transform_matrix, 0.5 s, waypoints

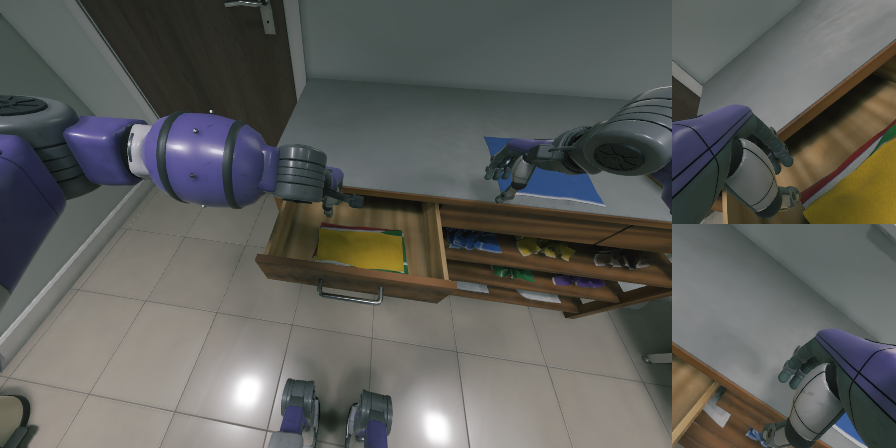R 548 -276 883, 1 0 -100, 100 2 1, 50, tips 15 15 124, 21 79 125, 4 80 125, -13 80 121. L 500 65 814, 1 0 -100, -100 10 -1, 24, tips 14 -28 124, 21 -67 126, 3 -66 125, -12 -64 121. Base. Head 8 56. Camera 177 10 1225, 55 8 -83, 14 -99 0
right matrix: -0.021 1.000 0.010 0.548 1.000 0.021 0.001 -0.276 0.001 0.010 -1.000 0.883; gripper: 0.050; thumb: 0.015 0.015 0.124; index: 0.021 0.079 0.125; middle: 0.004 0.080 0.125; ring: -0.013 0.080 0.121
left matrix: -0.096 -0.995 0.013 0.500 -0.995 0.096 0.000 0.065 -0.001 -0.013 -1.000 0.814; gripper: 0.024; thumb: 0.014 -0.028 0.124; index: 0.021 -0.067 0.126; middle: 0.003 -0.066 0.125; ring: -0.012 -0.064 0.121
base: 0.000 0.000 0.000
head: 0.140 0.978

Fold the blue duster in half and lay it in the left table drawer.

right matrix: -0.021 1.000 0.011 0.548 1.000 0.021 0.001 -0.276 0.001 0.011 -1.000 0.883; index: 0.021 0.078 0.125; middle: 0.004 0.079 0.125; ring: -0.013 0.079 0.121
left matrix: -0.094 -0.995 0.013 0.513 -0.996 0.094 -0.001 0.060 -0.001 -0.013 -1.000 0.831; gripper: 0.031; thumb: 0.015 -0.024 0.125; index: 0.021 -0.070 0.125; middle: 0.004 -0.070 0.125; ring: -0.013 -0.070 0.121
head: 0.139 0.976
